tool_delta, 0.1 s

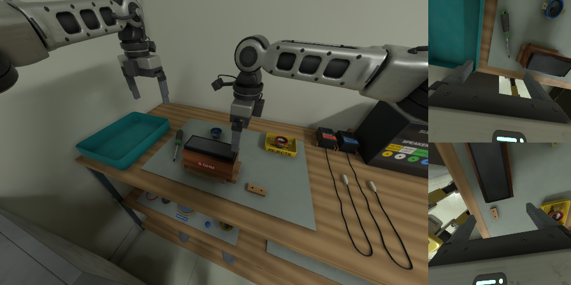R 79 258 341, 0 100 1, 36 -1 93, 110. L -210 190 458, 0 100 0, 93 0 -36, 110. Base. Head 0 40. Camera 1293, 0 64 77, 100 0 0

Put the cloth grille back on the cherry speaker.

R450500495501499500500 L500500500 B500500500
